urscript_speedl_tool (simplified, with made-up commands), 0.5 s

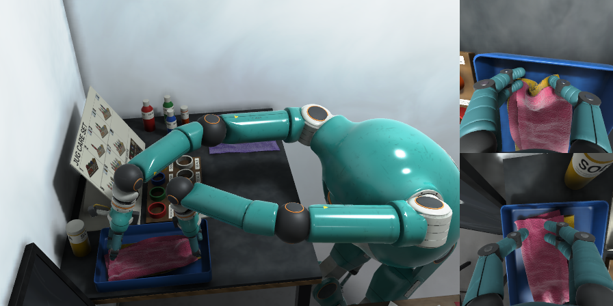R -340 1030 910, -29 95 -16, -13 13 98, 24, tips 0 -21 145, 12 20 146, -12 20 146. L -123 1085 972, 11 99 11, 14 9 -99, 38, tips 0 28 145, 12 -26 146, -12 -30 147. Base. Camera 1110, -2 61 79, 100 3 0

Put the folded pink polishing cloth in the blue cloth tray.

right: speedl(in_tool([0.000, 0.000, 0.000, 0.00, 0.00, 0.00]), a=5)
right: rq_move(205)
right: set_thumb([0.000, 0.000, 0.000])
right: set_index([0.000, 0.000, 0.000])
right: set_middle([0.000, 0.000, 0.000])
left: speedl(in_tool([0.000, 0.017, -0.001, 0.00, 0.00, 0.00]), a=5)
left: rq_move(175)
left: set_thumb([0.000, 0.000, 0.000])
left: set_index([0.000, 0.000, 0.000])
left: set_middle([0.000, 0.000, 0.000])
set_base([0.000, 0.000, 0.000])
